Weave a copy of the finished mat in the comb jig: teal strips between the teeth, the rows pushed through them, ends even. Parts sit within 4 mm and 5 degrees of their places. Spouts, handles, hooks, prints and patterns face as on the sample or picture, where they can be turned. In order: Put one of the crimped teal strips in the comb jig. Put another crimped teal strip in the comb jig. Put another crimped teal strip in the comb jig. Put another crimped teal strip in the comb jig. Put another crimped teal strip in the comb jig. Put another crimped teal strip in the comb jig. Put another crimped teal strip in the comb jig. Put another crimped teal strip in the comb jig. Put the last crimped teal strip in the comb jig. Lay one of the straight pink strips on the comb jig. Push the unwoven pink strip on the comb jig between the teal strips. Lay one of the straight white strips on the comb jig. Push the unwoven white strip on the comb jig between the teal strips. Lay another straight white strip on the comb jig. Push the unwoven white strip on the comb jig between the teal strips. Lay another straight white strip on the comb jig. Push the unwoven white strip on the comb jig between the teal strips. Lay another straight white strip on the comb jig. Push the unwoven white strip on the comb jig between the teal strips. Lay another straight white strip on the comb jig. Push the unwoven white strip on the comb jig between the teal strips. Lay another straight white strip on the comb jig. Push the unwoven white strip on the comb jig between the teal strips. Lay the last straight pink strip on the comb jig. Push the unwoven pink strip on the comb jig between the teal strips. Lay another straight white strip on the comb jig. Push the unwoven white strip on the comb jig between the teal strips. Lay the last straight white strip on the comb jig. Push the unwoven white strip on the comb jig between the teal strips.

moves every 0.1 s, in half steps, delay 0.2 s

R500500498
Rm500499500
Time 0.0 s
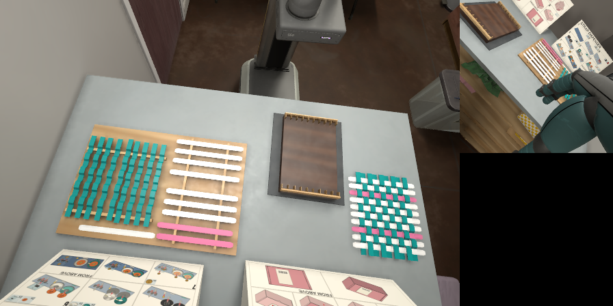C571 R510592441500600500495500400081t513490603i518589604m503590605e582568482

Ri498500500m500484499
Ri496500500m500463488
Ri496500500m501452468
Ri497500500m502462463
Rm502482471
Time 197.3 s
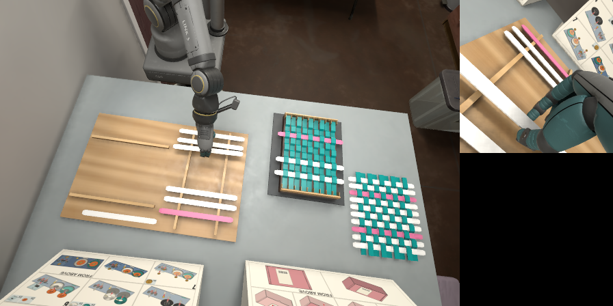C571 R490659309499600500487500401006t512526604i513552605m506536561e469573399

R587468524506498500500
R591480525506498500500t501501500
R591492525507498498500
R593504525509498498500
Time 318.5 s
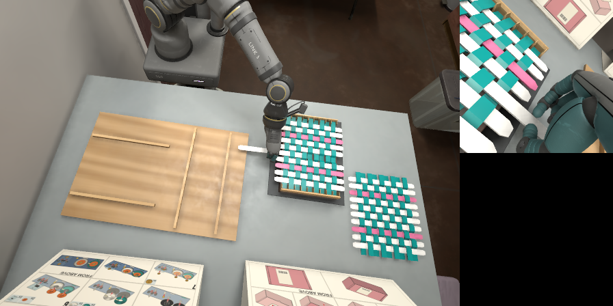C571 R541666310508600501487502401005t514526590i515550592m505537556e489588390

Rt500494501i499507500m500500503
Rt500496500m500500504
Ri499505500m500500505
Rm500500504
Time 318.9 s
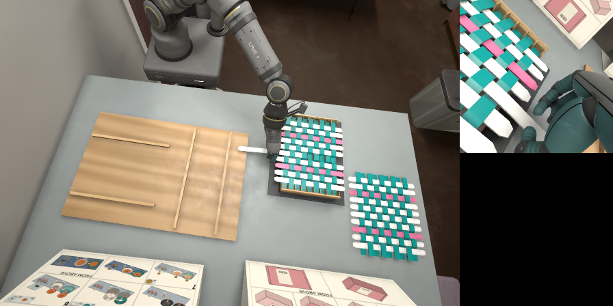C571 R541666310508600501487502401011t514522591i515554592m505537557e489588390

hold
R498494500
R498486500
R498474500
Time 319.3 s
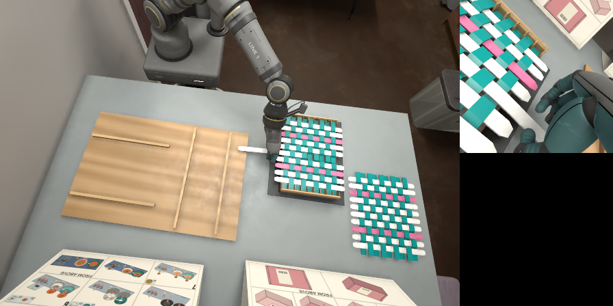C571 R541666310508600501487502401014t514521590i514558592m505536562e489588390

R498458500
R498452500
R498456500
R498466500
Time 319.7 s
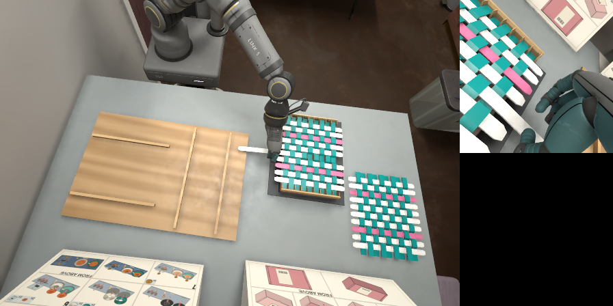C571 R541662310508600501487502401014t514521590i514558592m505537562e488588390

hold
hold
hold
hold
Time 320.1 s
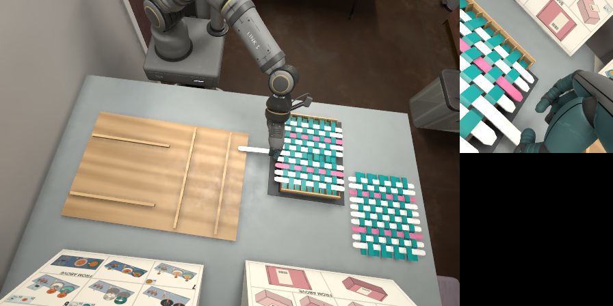C571 R541657310508600501487502401014t514521590i514558592m505537562e486586391

hold
Rt500498503i499503504
Rt500490511i498513512
Rt501478514i498524513
Rt501474510i500524508
Rt499478504i501518501
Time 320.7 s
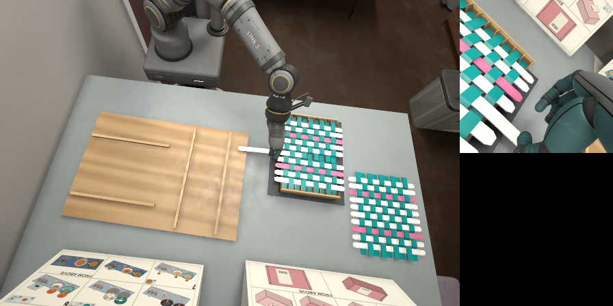C571 R541657310508600501487502401023t514516597i512566600m505537562e486586391

hold
Rt498494499
hold
R496500499t499506501i500498501
R489502501t500512501i500492501
R477504502500500502500i500489501
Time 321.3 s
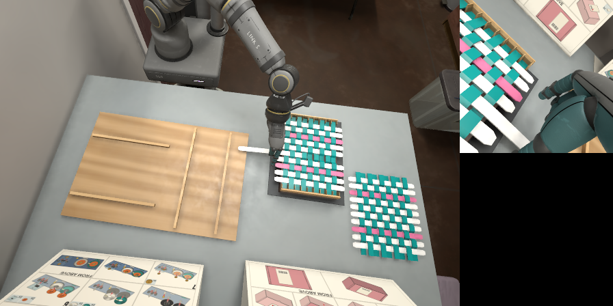C571 R541657310508600501487502401060t513490603i513589604m505537562e486586391

R453510507499500504500t500512500i500489501
R431514511500500508500t500511500i500488500
R416520516499500510500t500512500i500488500
R413522517499500510500t500513500i500489500
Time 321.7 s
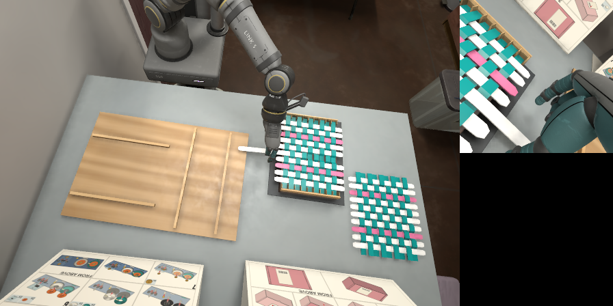C571 R538657310507600500487501401043t513502605i513578605m505537562e485585391

R424518514500500508500t500511500i500488500
R444514511500500506500t500508500i500490500
R466508506t500501500i500495500
Rt500503500i500496500
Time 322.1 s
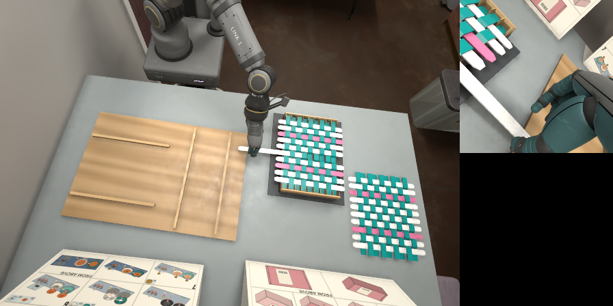C571 R524661313502600500487500401020t513517605i513563606m505537562e481580395

Rt500502499i500496499
Rt500502500i500498500
Rt500503499i500497499
Rt500501500i500501500
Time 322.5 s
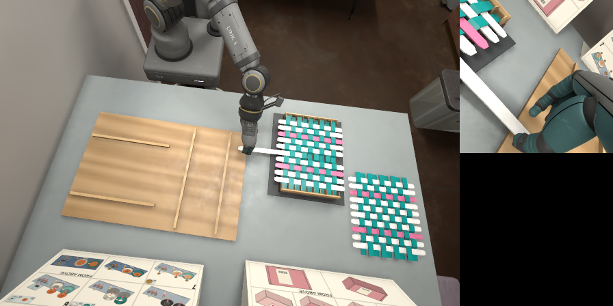C571 R521662313501600500487500401014t513521604i513557605m505537562e480579396

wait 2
R498510500500502502500
R500520498500504502500
R500528498
R499528498500504500500
R498518500
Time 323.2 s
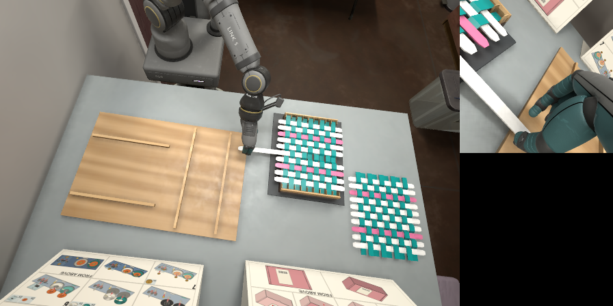C571 R521663313500600500486500401013t513522604i513557605m505537562e480580395

hold
hold
R498500500t500502500i500499500
Rt500504500i500496500
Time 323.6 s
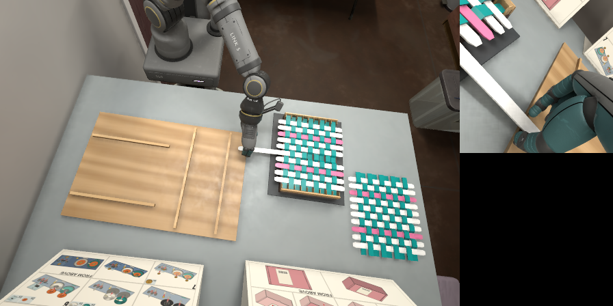C571 R522666313500600500484500401013t513522604i513557605m505537562e482581394

hold
Rt500504500i500496500
Rt500504500i500496500
Ri500496500
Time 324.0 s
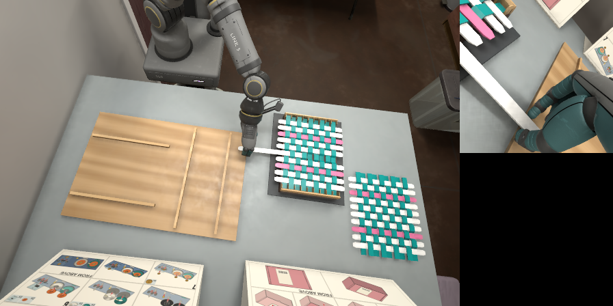C571 R522667313500600500484500401008t513525604i513554605m505537562e482581394

Ri500498500
Rt499500500i500500499
Rm500500499
R498492500
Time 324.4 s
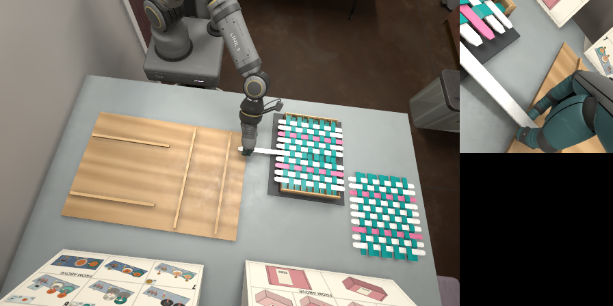C571 R522667313500600500484500401005t513527605i513552606m505537562e482581394

R496486499t500501499i500499500
R496480499
R496480499
R496484499
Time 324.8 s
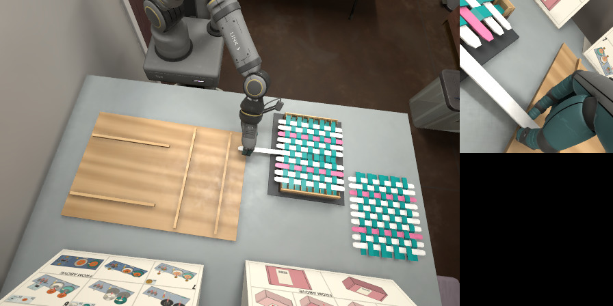C571 R522665313500600500484500401006t513527604i513553605m505537561e482581395

hold
hold
hold
Rt501501500
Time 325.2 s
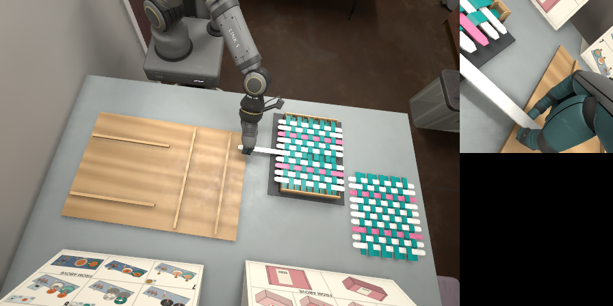C571 R521663313500600500484500401006t513527604i513553605m505537561e481580395

hold
R500498500
R506500500t500501500
R516500500
R532500498
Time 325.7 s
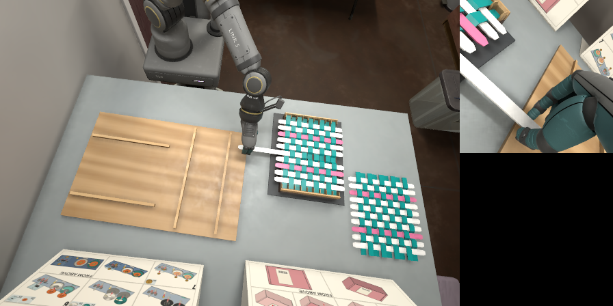C571 R521663313500600500484500401006t513527604i513553605m505537561e481580395

R542500496
R551498492
R558498492
R560498492
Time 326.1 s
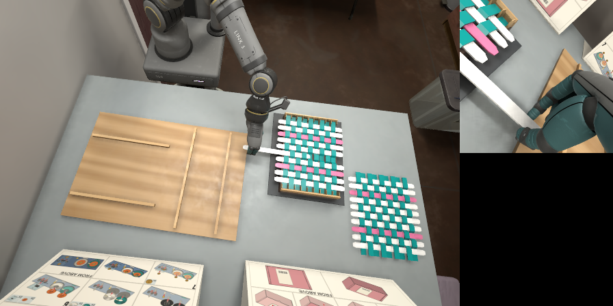C571 R525663313500600500484500401006t513527604i513553605m505537561e483582394

R560500492
R558498492
R554498491
R543498492
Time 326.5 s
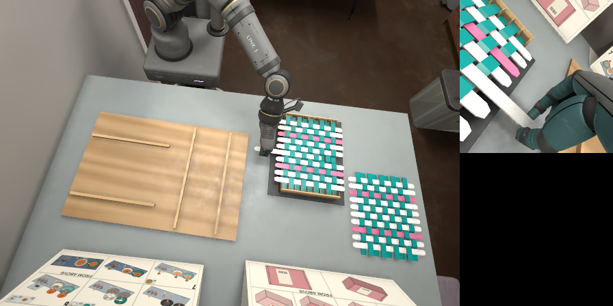C571 R536663311500600500484500401006t513527604i513553605m505537561e487586392

R530500495
R517500496
hold
hold
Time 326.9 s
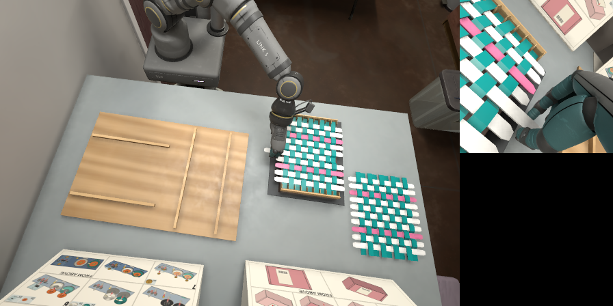C571 R542663310500600500484500401006t513527604i513553605m505537561e491591390

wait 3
Rt500501500i500499500
Rt500499500i500501500
Rt500498500i500502500
Rt500497500i500503500
Rt500496500i500503500
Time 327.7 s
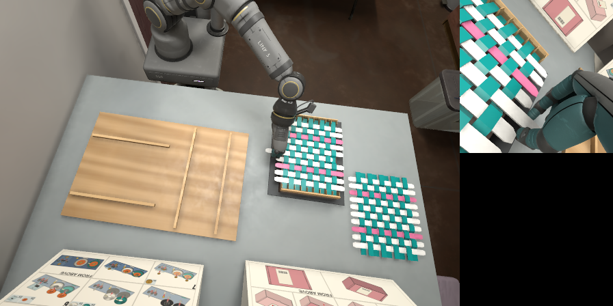C571 R543663310500600500484500401006t513526604i513553605m505537561e492591389

Ri500503500m500500501
hold
R489500501500494500500t500498500
R472502503500484500500
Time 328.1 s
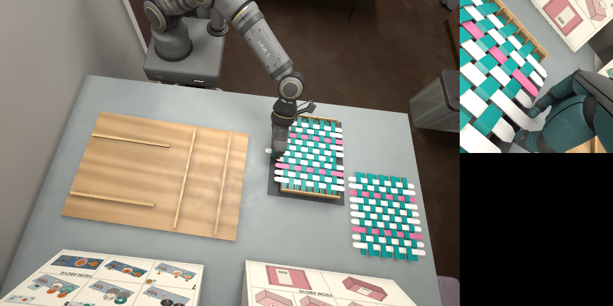C571 R543663310500600500484500401011t513523604i513556605m505537561e492591389

R455504507500482500500
R443506512500486498500
R447506522
R459504531
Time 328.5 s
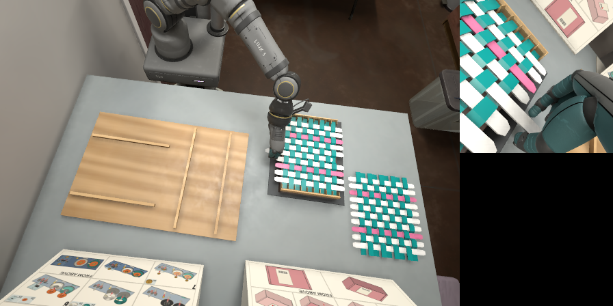C571 R541664311500600500490500401013t513521604i513557605m505537562e490589390

R480500532
R498500524
R514498512
R526498502
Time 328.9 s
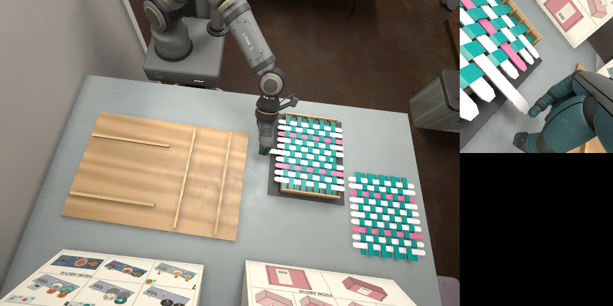C571 R534664314501600500493500400013t513521604i513557605m505537562e485583394

R534498496
R541498494
R539498493
R534498494
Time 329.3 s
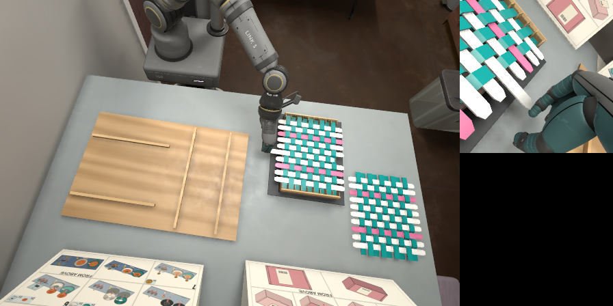C571 R537664316500600500493500400013t513521604i513557605m505537562e487584394

R524498496
hold
hold
hold
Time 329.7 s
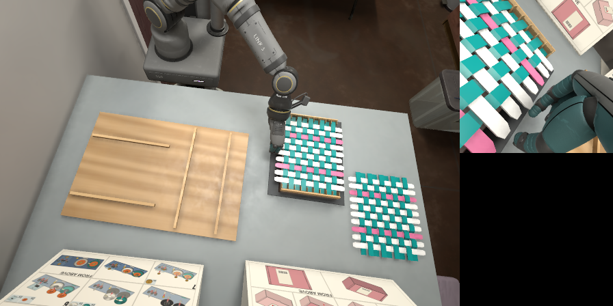C571 R542664315500600500493500400013t513521604i513557605m505537562e490587392

hold
R494494500
R492490500
R487486501
R487484501t500497500i500504500
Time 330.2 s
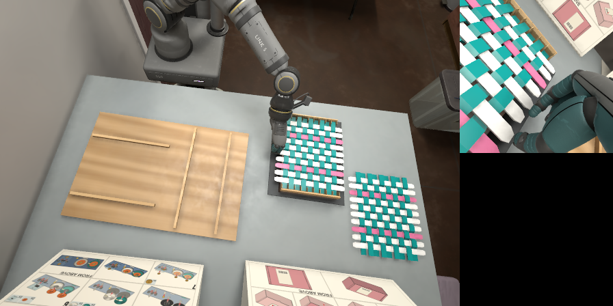C571 R544664315500600500493500400013t513521604i513557605m505537562e490588392

R489478501t500491500i500509500
R494466500t500486500i500515500
R496440501t500484500i499515500
R492410500
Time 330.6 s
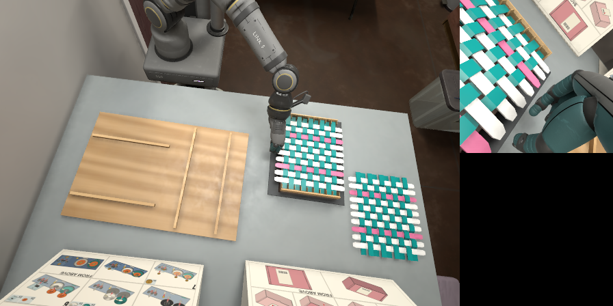C571 R542662315501600500493500400017t513519604i513560605m505537562e489586393

R474386504
R453378507i500502500
R430398509
R415428511
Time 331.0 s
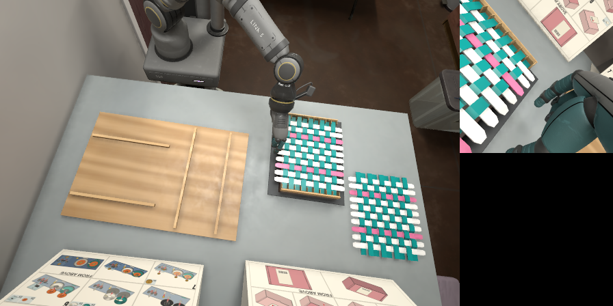C571 R541651315501600500493500400040t513504604i513575605m505537562e485583395

R412460513
R412482513
R406498513
R402508512
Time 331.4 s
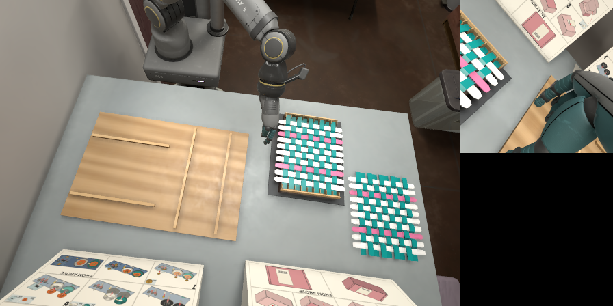C571 R530637317501600500493500400041t513502604i513575605m505537562e476576400

R415514511
R438518509
R466514506
R483508502
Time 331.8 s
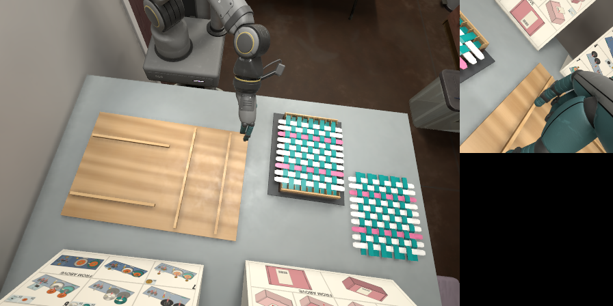C571 R516638319501600500493500400041t513502604i513575605m505537562e467571405

hold
hold
hold
R498500500
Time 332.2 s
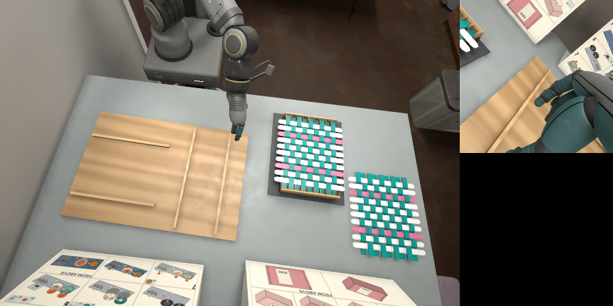C571 R511639319500600500493500400041t513502604i513575605m505537562e465570406

hold
hold
hold
hold
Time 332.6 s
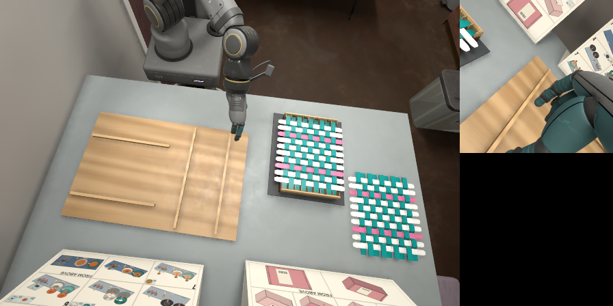C571 R511640319500600500493500400041t513502604i513575605m505537562e465570406

hold
hold
hold
hold
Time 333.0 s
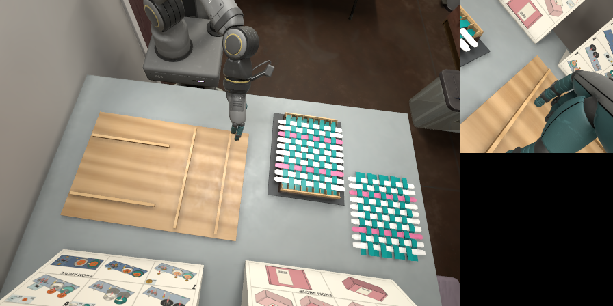C571 R511640319500600500493500400041t513502604i513575605m505537562e465570406

done
